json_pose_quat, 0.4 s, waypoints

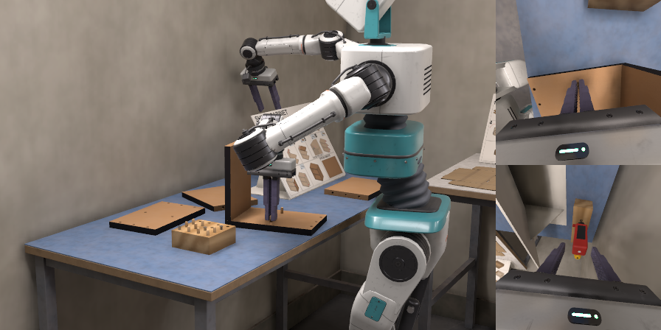R 560 -567 247, -12 -49 -86, 97 -24 0, 66. L 332 103 36, 0 0 -100, 100 -2 0, 6. Base. Camera -289 1996 605, 34 -92 -21, -94 -34 0
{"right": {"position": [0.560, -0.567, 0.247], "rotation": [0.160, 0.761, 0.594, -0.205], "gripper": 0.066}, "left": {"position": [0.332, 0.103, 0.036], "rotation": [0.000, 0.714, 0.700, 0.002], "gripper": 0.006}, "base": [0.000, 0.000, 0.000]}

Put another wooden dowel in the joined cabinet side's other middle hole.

{"right": {"position": [0.562, -0.563, 0.247], "rotation": [0.157, 0.753, 0.605, -0.204], "gripper": 0.026}, "left": {"position": [0.332, 0.104, 0.028], "rotation": [-0.001, 0.714, 0.700, 0.001], "gripper": 0.000}}
